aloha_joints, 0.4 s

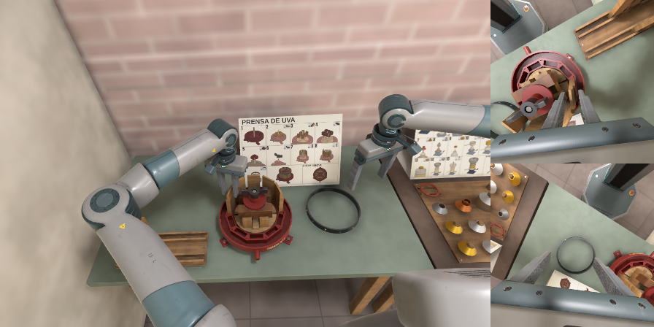R joints 110 43 -98 112 106 -90 54, 546 -210 248, 0 0 -100, -24 97 0, 108. L joints 98 40 -94 97 -84 91 -149, 632 228 181, 0 0 -100, 43 90 0, 32. Torso joints 651. Base. Camera 30 228 925, 70 -7 -71, -15 -99 -5
[1.709, 0.698, -1.637, 1.684, -1.466, 1.582, -2.606, 0.25, 1.922, 0.754, -1.709, 1.950, 1.843, -1.572, 0.939, 0.84, 0.651, 0.000, 0.000, 0.000]

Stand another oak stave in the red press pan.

[1.750, 0.700, -1.616, 1.677, -1.430, 1.626, -2.611, 0.25, 1.922, 0.754, -1.709, 1.950, 1.843, -1.572, 0.939, 0.84, 0.651, 0.000, 0.000, 0.000]
